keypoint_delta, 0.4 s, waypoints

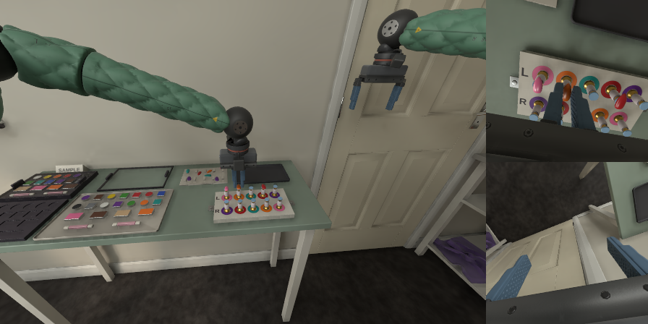R 429 138 622, 0 100 0, -100 0 7, 110. L -16 363 494, 0 100 0, 100 0 8, 13. Camera 434, 0 49 87, 100 0 0

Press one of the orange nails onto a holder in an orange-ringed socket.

R499500500501500501501500501 L501505500514501501485501499
